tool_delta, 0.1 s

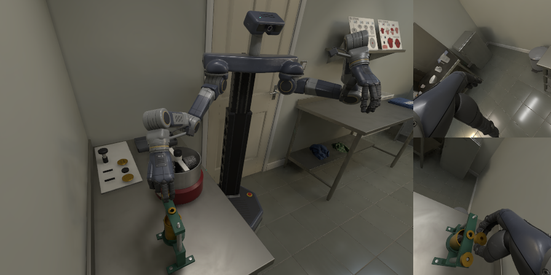R -105 469 457, 0 100 0, 23 0 -97, 22, tips 15 28 124, 24 64 125, 6 66 125, -10 43 56, -22 42 51. L 567 233 712, 0 100 0, -12 0 99, 96, tips 15 12 123, 21 -106 124, 4 -106 125, -13 -107 122, -28 -104 102. Base. Camera 734, 2 49 87, 100 -4 0

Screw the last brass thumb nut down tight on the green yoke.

R503506502501500500485t501517495i498490497m500491496r500500500l501499501 L497493504499500500500 B538514500
